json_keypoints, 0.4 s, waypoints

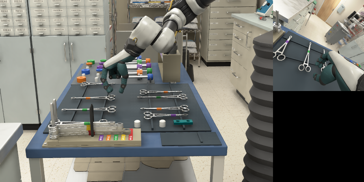R 328 -526 78, 0 0 -100, 30 -95 0, 24, tips 14 27 124, 24 67 125, 7 66 125, -10 40 66, -21 39 59. Base. Camera 1182 181 426, -77 -56 -31, -58 81 -1
{"arm": {"points": [328.1, -526.7, 198.3, 321.6, -505.3, 78.3, 334.9, -547.6, 78.3], "thumb": [14.5, 27.2, 124.3], "index": [24.0, 66.7, 125.2], "middle": [6.7, 66.4, 125.3], "ring": [-9.7, 40.4, 65.8], "little": [-21.4, 38.9, 59.4]}, "base": [0.0, 0.0, 0.000]}

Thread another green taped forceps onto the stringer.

{"arm": {"points": [256.8, -547.0, 180.4, 262.7, -525.6, 60.4, 249.9, -568.1, 60.4], "thumb": [14.5, 27.3, 124.3], "index": [23.8, 67.3, 124.9], "ring": [-9.7, 40.4, 65.9], "little": [-21.5, 38.9, 59.7]}, "base": [0.1, -0.1, 0.000]}
